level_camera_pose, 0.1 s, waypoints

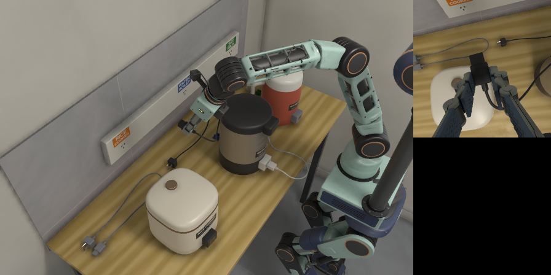R -40 869 867, -37 89 25, 53 -2 85, 26. Base. Camera 1273, 0 73 69, 100 -1 0
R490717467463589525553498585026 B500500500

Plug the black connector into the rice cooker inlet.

R504725457468592524559500581000
